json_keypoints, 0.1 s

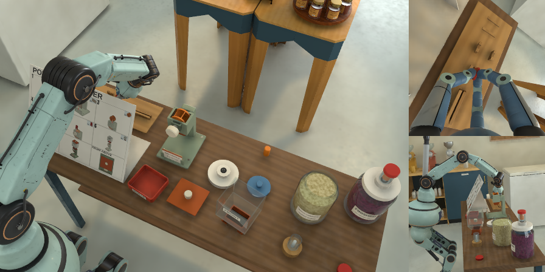R 572 86 77, 0 56 -83, 100 1 0, 1, tips 0 -10 147, 6 5 146, -6 5 146. Base. Camera -179 -622 1203, 53 24 -82, 44 -90 2
{"arm": {"points": [572.6, 18.9, 176.5, 561.9, 86.4, 77.3, 582.6, 86.5, 77.3], "thumb": [0.0, -10.1, 146.8], "index": [6.0, 4.6, 145.8], "middle": [-5.5, 4.8, 146.5]}, "base": [0.0, 0.0, 0.000]}

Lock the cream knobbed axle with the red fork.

{"arm": {"points": [570.2, 8.4, 210.5, 559.4, 75.9, 111.3, 580.0, 76.1, 111.3], "thumb": [0.0, 3.6, 138.9], "index": [-8.9, -5.3, 135.3], "middle": [9.8, -5.4, 135.4]}, "base": [-0.1, -0.1, 0.000]}
